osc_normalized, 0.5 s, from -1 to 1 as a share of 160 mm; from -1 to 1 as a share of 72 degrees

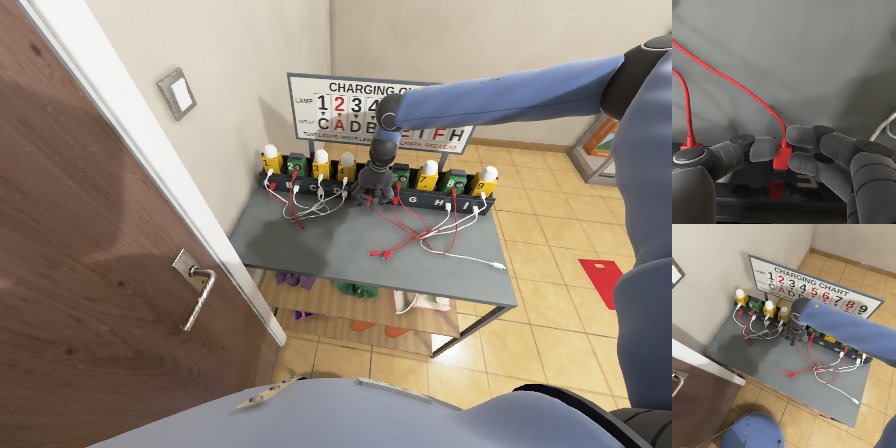R 765 -103 36, 9 6 -99, 4 100 6, 8, tips 0 -17 158, 15 11 160, -15 15 160. Base. Camera 133 -3 711, 62 2 -79, 3 -100 0

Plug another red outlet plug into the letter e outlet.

[0.072, -0.010, 0.000, 0.000, 0.000, 0.000, 1.00, 0.000, 0.026, -0.017, 0.000, -0.017, -0.013, 0.000, -0.021, -0.008, 0.000, 0.000, 0.000]
